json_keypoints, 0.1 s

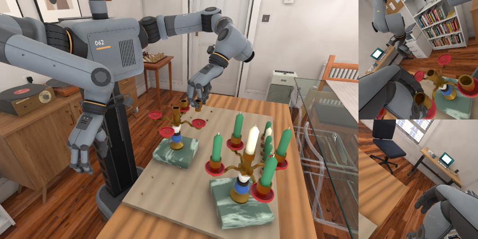R 418 -300 179, 0 0 -100, 37 -93 0, 49, tips 16 14 123, 27 80 125, 6 80 124, -13 40 67. L 511 57 259, 1 0 -100, 28 96 0, 20, tips 16 -26 124, 25 -65 125, 6 -60 123, -14 -43 56. Base. Camera 869 -441 567, -57 63 -53, 75 67 -1
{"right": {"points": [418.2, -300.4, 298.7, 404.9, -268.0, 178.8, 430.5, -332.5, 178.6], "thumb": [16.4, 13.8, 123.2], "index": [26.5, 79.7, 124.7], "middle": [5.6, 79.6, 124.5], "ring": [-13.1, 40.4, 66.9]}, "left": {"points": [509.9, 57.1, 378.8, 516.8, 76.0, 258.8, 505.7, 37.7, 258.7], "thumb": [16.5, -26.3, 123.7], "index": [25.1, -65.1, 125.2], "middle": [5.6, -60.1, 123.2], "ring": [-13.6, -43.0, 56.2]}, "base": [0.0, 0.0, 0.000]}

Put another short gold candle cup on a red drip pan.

{"right": {"points": [418.0, -300.4, 298.8, 404.7, -267.9, 178.9, 430.3, -332.5, 178.7], "thumb": [16.5, 13.9, 123.3], "middle": [5.6, 79.5, 124.5], "ring": [-13.3, 40.3, 67.0]}, "left": {"points": [523.4, 46.8, 365.1, 529.3, 58.8, 245.1, 522.6, 34.7, 245.0], "thumb": [19.1, -38.8, 120.7], "index": [24.2, -55.7, 122.2], "middle": [5.6, -57.5, 122.1], "ring": [-13.4, -43.0, 56.2]}, "base": [0.1, 0.0, 0.000]}
